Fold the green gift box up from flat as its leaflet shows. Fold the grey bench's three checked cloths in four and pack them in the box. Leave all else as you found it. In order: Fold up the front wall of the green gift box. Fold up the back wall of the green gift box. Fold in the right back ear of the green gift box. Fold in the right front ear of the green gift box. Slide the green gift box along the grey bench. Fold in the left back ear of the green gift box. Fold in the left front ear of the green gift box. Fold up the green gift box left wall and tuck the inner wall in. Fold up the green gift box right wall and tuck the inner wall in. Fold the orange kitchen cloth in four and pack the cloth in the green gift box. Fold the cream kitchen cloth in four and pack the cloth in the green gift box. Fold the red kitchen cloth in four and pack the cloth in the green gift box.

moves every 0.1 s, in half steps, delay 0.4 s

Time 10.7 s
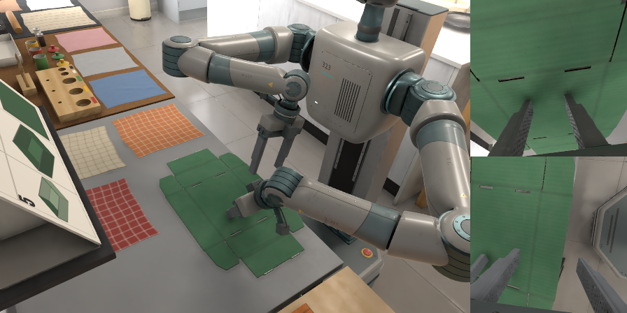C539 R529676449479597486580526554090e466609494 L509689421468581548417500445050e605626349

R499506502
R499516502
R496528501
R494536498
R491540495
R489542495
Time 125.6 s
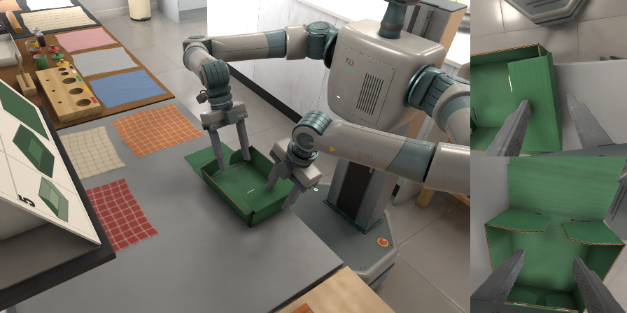C539 R506674455523592469580500560082e474632558 L535674420485597520558525423058e620601367

R482508526529500522500e508468457
R484516521522500517500e508478465
R491516512514500510500
hold
hold
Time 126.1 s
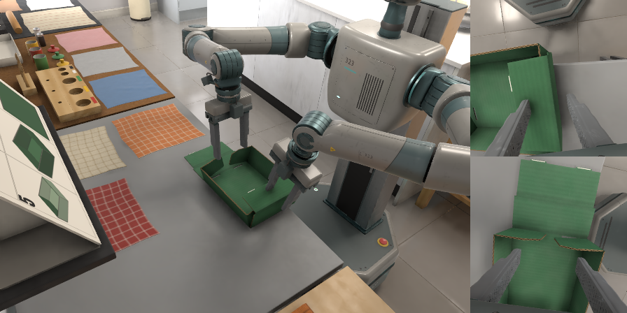C539 R503669461505600494580500560087e474618546 L535674420485597520558525423058e620601367

hold
R498504506496500499500
R497510510
R497514510496502499500
R498514506
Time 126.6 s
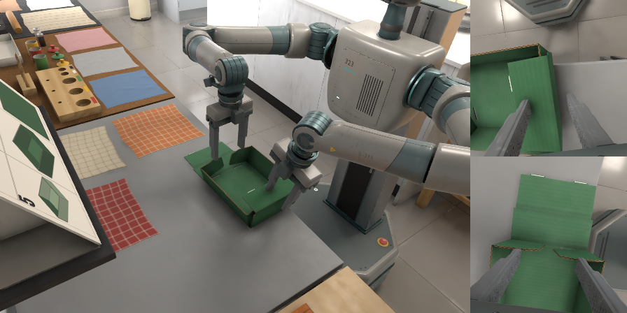C539 R501671463499600502580500560087e475615542 L535674420485597520558525423058e620602367

R501512502498500499500
R501510502500500500495
R501508502
R501510502500500500490
R502512501
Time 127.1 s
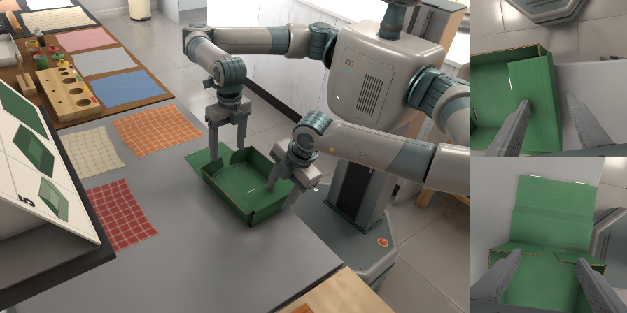C539 R500673464500600500580500559087e475617544 L535674420485597520558525423058e620602367

R502512501500500500493
R502514501
R501512502500500500495
R501514502
R501512502
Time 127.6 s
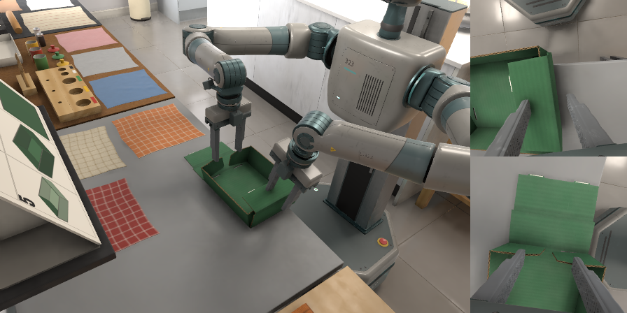C539 R500675464500600500580500560067e474618545 L535674420485597520558525423058e620602367

hold
hold
hold
R501512502500500500495
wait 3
R501508502501500498496
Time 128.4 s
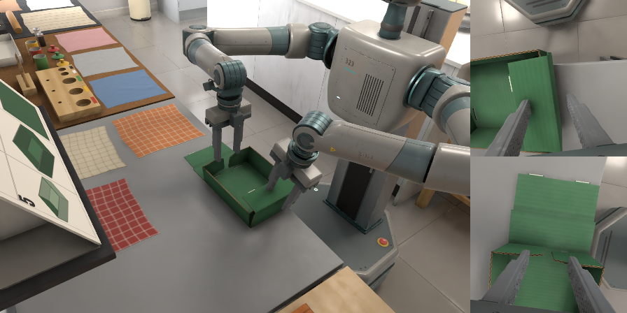C539 R500675464499600499580501559060e474619545 L535674420485597520558525423058e620602367

hold
R502506501500500500497
hold
hold
hold
